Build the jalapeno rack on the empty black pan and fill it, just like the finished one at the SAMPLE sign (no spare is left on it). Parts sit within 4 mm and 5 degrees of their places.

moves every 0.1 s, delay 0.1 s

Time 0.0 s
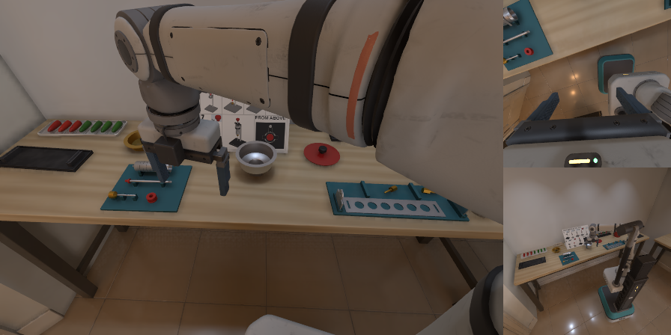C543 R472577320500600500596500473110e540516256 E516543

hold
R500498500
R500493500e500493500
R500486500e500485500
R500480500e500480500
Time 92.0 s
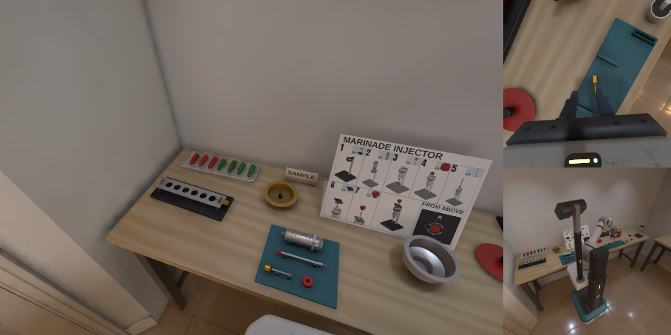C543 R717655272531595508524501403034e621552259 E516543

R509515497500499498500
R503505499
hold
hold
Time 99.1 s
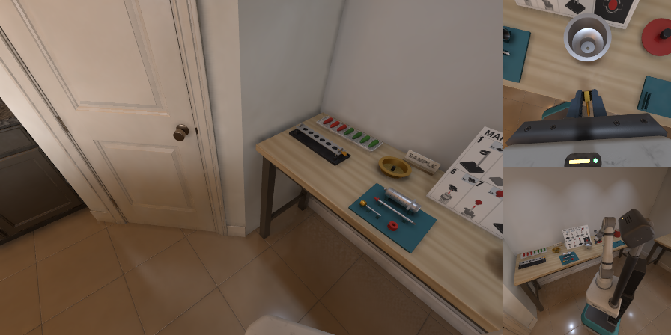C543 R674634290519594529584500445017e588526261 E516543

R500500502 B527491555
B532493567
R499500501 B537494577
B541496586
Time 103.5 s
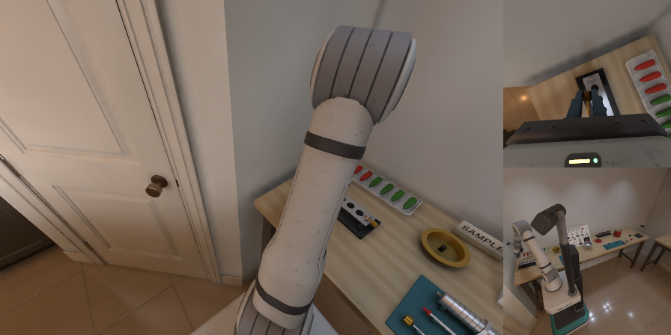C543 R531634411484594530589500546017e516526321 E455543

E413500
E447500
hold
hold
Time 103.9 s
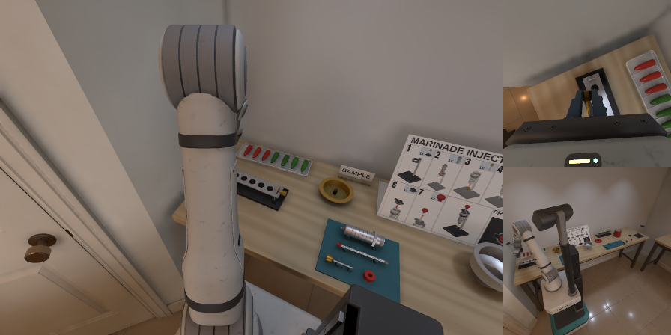C543 R463634411474594522566500575017e481526321 E434543

hold
hold
hold
hold
R492506507500496500500
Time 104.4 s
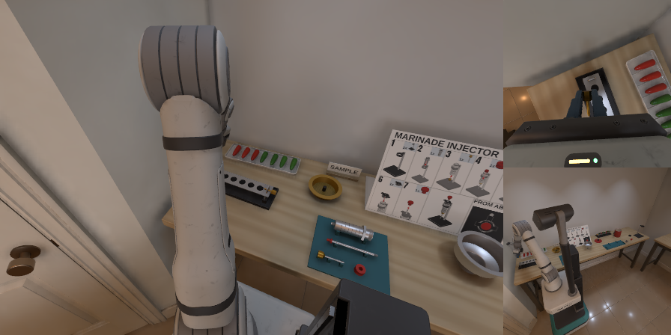C543 R460634410474594522565500576017e480526320 E433543

R483514514500491500500
R476525521500488499500
R474532523500488500500
R475537522501488500500
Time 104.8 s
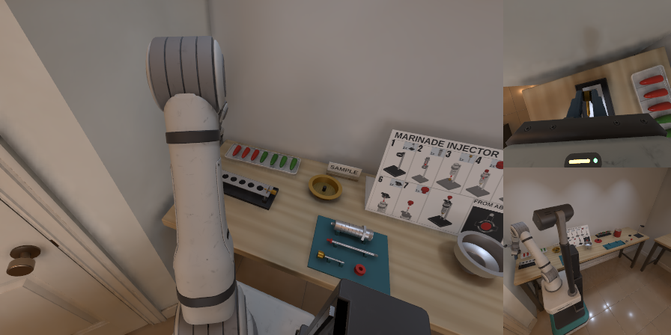C543 R451644418471594517552500585017e476533333 E433543

R479538519501489501500
R487531511501493501500
R495522504
R499511500
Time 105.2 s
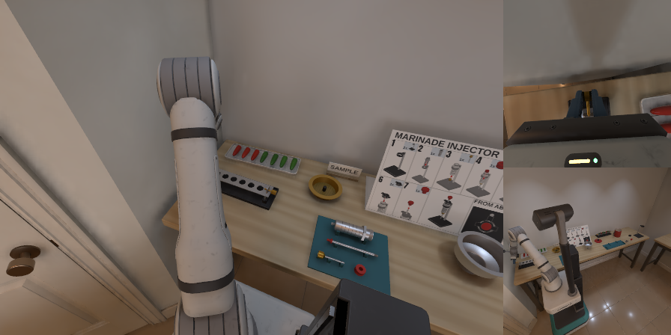C543 R445657423469594515542500591017e473542344 E433543

hold
hold
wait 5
R500501500
R500504500
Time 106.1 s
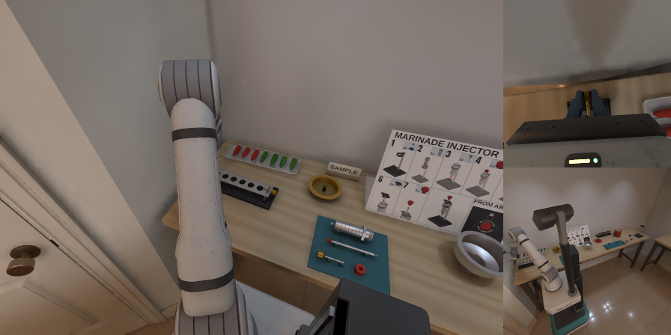C543 R444658423469594515543500590017e473543344 E433543

R501505499500499499500
R501505499
R501505499
R501506499
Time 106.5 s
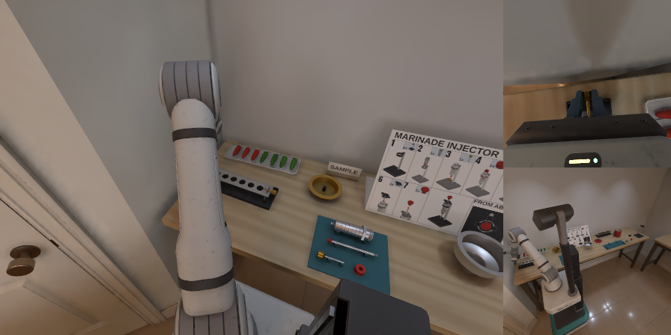C543 R445661423469594515542500591017e473544345 E433543

R502505499
R503503498
R504502498
R505501498
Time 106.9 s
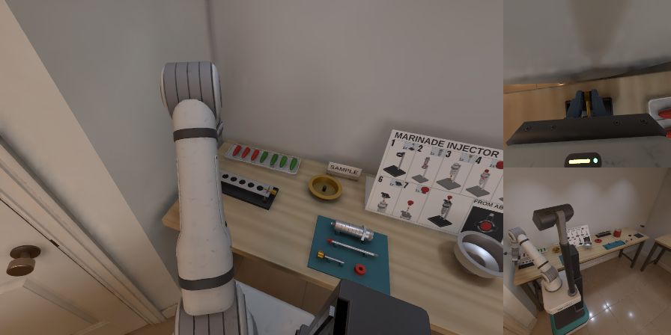C543 R446663422469594515542499591017e473544346 E433543

R505500498
R505499498
R505499498
R505500497
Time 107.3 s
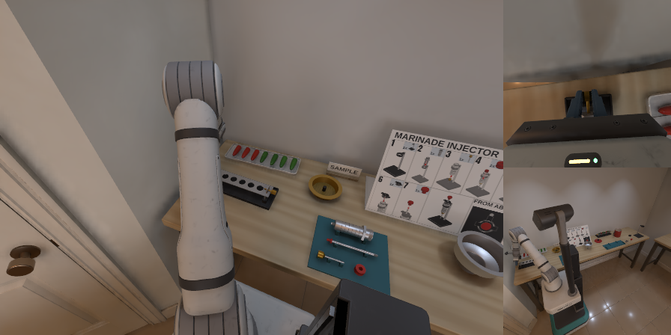C543 R448663421469594515542499591017e474543345 E433543

R504500497
R504500498
R503500499
R502499499
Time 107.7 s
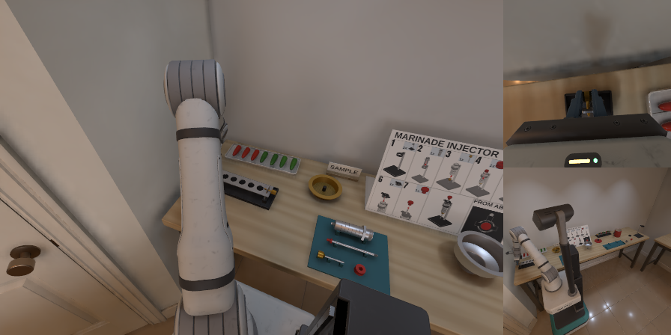C543 R450663420469594515542500591017e475543345 E433543

hold
hold
R500500500
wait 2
R500500500499500500510
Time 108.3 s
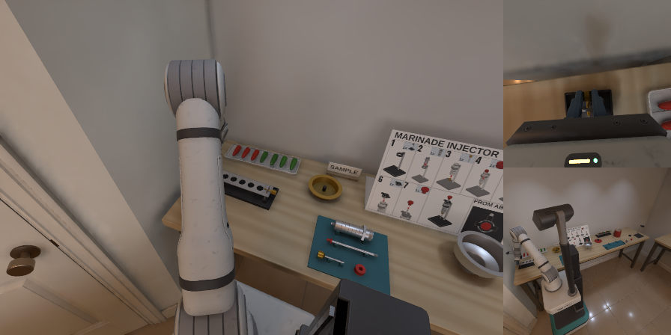C543 R450663420469594515542500591017e475543345 E433543

hold
R500500500500500500500
hold
hold
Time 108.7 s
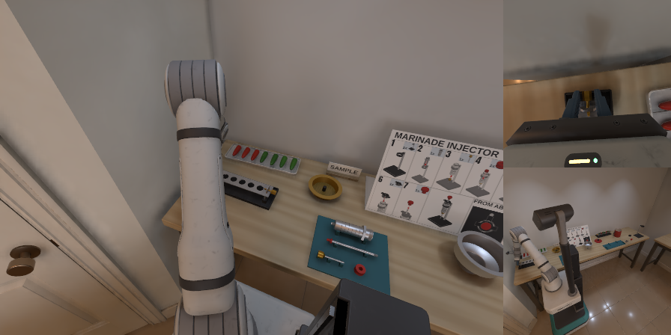C543 R450663420469594514542500591027e475543345 E433543

hold
R501490500
R502481501500501500500
R510479505500506500500
R519483509499512500504
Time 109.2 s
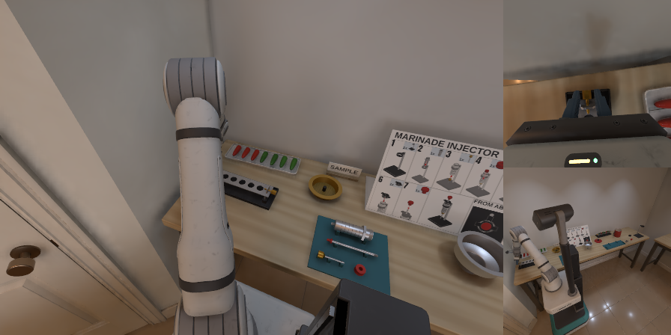C543 R451657421470594515543500590027e476540342 E433543

R525486513498516499500
R527487514498517499500
R528489514498518499500
R528491513498518499500
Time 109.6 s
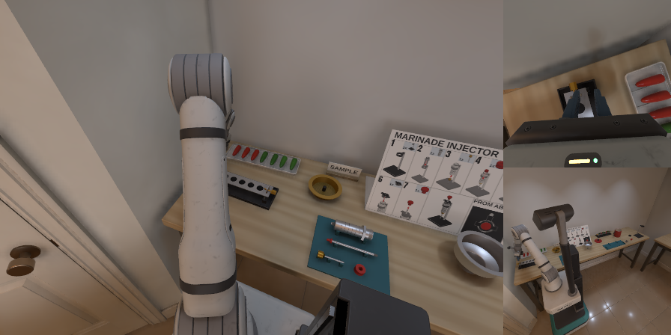C543 R462651426475595519563502577027e480539341 E433543

R527493513498518499500
R526495513499518499500
R525497512499518499500
R525499511498518499500
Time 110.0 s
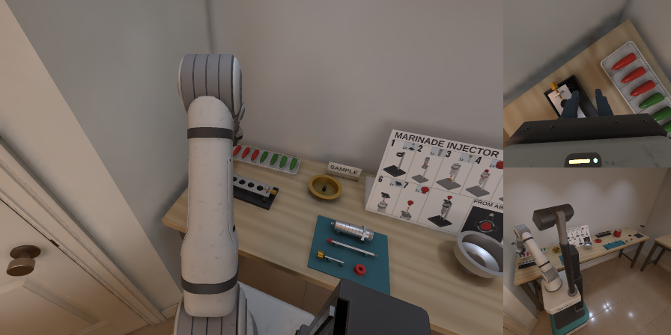C543 R473649432481596523582502557031e483540342 E433543

R524500511498518500500
R524500511498519500500
R524499511499519499500
R523500511499518499500
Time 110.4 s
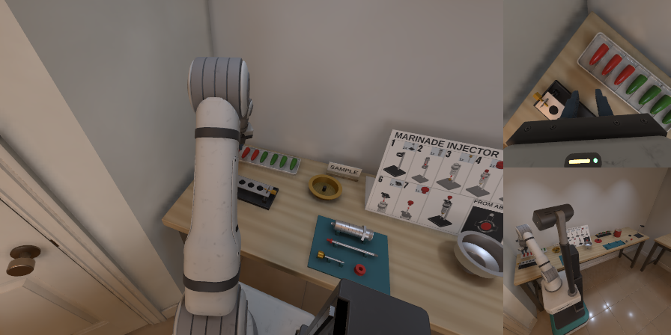C543 R484648437488596524595503532031e486542344 E433543

R524502511498518499500
R525503511498518499500
R526505512498518499500
R526507512498518499500
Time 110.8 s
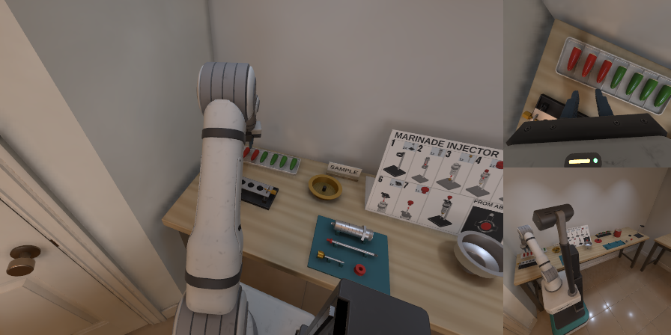C543 R494649442496597523600503506031e489546348 E433543

R528510512498518499500
R528512513499518499500
R528513513499518499500
R527513512499517499500
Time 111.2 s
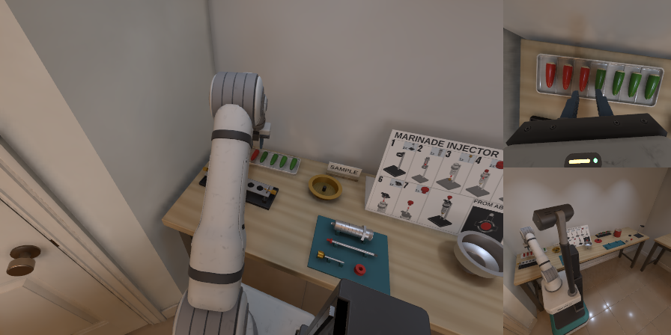C543 R506654447503598521598501478031e493554354 E433543

R520516509499513499500
R512518505499508500500
R506512502
R502504501
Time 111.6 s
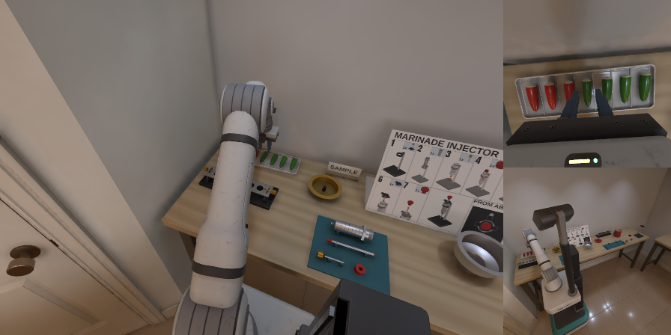C543 R514661450507598518593500462031e496560359 E433543

hold
hold
hold
hold
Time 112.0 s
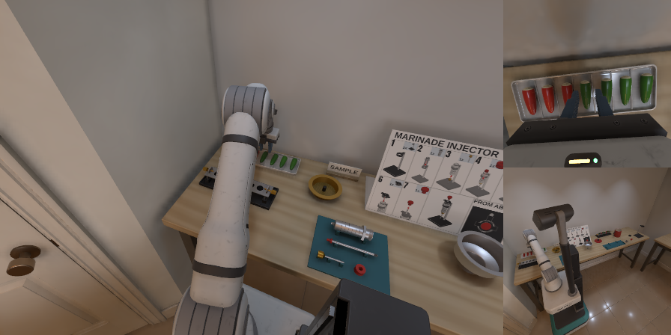C543 R514661451507598518593500462031e496560359 E433543

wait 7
R500503500500501499500
R499506501500502499500
R498511501500503500500
R498516501500503500500
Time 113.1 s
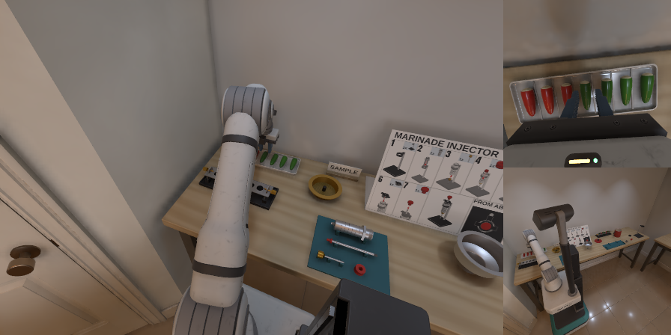C543 R514663451508598518592500461031e496561360 E433543

R499518500500502500500
R500515501
R501508500
hold
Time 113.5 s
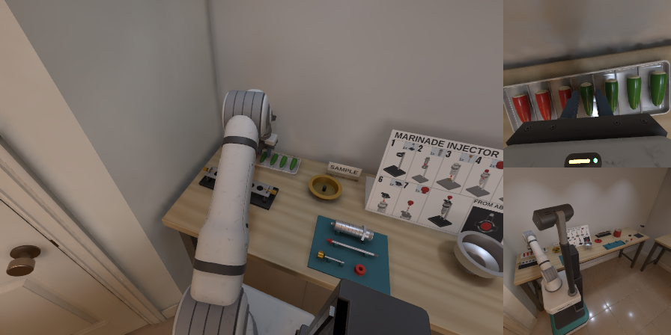C543 R513670451509598518591500458031e496565362 E433543

hold
R500500500500500500497
hold
hold
